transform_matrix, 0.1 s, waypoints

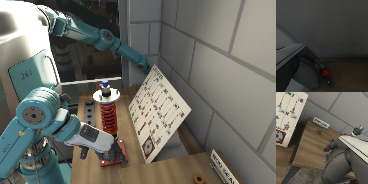R 439 -220 920, 0 14 -99, 100 -4 0, 72, tips 15 -12 123, 16 105 124, 6 44 74. L 548 610 715, 10 -6 -99, -46 -89 0, 16, tips 15 -25 124, 15 -69 126, 6 -44 74. Base. Camera 573 -535 1329, -10 85 -51, 99 12 0
right matrix: 0.044 0.999 0.004 0.439 0.990 -0.045 0.137 -0.220 0.137 -0.002 -0.991 0.920; gripper: 0.072; thumb: 0.015 -0.012 0.123; index: 0.016 0.105 0.124; middle: 0.006 0.044 0.074
left matrix: 0.882 -0.460 0.099 0.548 -0.457 -0.888 -0.055 0.610 0.113 0.004 -0.994 0.715; gripper: 0.016; thumb: 0.015 -0.025 0.124; index: 0.015 -0.069 0.126; middle: 0.006 -0.044 0.074
base: 0.000 0.000 0.000

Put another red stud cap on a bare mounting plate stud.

right matrix: 0.044 0.999 0.004 0.440 0.990 -0.045 0.137 -0.220 0.137 -0.002 -0.991 0.920; gripper: 0.071; index: 0.016 0.106 0.124
left matrix: 0.879 -0.467 0.099 0.548 -0.464 -0.884 -0.054 0.610 0.113 0.001 -0.994 0.715; gripper: 0.008; thumb: 0.015 -0.029 0.125; index: 0.015 -0.062 0.126; middle: 0.006 -0.044 0.075
